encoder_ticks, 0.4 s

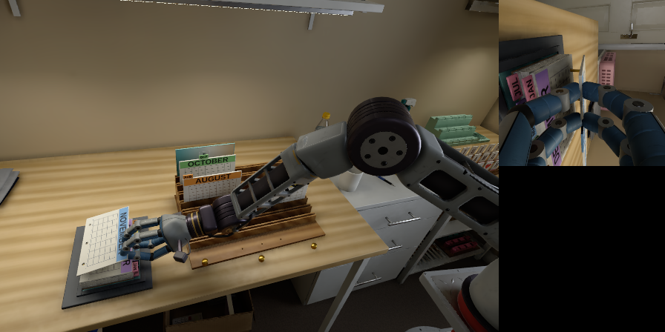R joints 25 60 84 136 45 -155, 1109 -248 889, 96 10 -28, 28 3 96, 0, tips 18 -6 145, 18 6 146, -18 6 145, -18 -6 146. Torso joints 387. Base. Camera 950 209 1458, -19 -79 -58, -98 16 10
2335,2736,3003,3593,2561,282,0,18,-6,145,18,6,146,-18,6,145,-18,-6,146,387,0,0,2048

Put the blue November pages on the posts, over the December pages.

2334,2750,2997,3600,2567,272,0,18,21,127,18,-33,115,-18,-32,116,-18,33,114,387,0,0,2048
